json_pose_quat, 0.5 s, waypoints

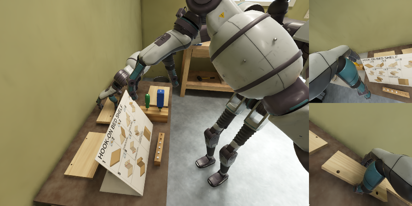R 843 -356 48, 0 -1 -100, 90 -44 1, 78, tips 21 10 153, 29 108 155, 5 109 154. L 714 125 470, 0 0 -100, -100 0 0, 119, tips 22 14 152, 30 -130 154, 6 -130 154. Base. Camera 878 495 727, -32 -72 -62, -92 39 1
{"right": {"position": [0.843, -0.356, 0.048], "rotation": [0.004, 0.849, 0.529, -0.001], "gripper": 0.078, "thumb": [0.021, 0.010, 0.153], "index": [0.029, 0.108, 0.155], "middle": [0.005, 0.109, 0.154]}, "left": {"position": [0.714, 0.125, 0.470], "rotation": [0.002, 0.707, -0.707, 0.001], "gripper": 0.119, "thumb": [0.022, 0.014, 0.152], "index": [0.030, -0.130, 0.154], "middle": [0.006, -0.130, 0.154]}, "base": [0.000, 0.000, 0.000]}

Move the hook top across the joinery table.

{"right": {"position": [0.770, -0.421, 0.071], "rotation": [0.002, 0.655, 0.756, -0.001], "gripper": 0.063, "thumb": [0.026, 0.060, 0.142], "index": [0.029, 0.075, 0.150], "middle": [0.006, 0.091, 0.152]}, "left": {"position": [0.713, 0.124, 0.470], "rotation": [0.002, 0.707, -0.707, 0.000]}}
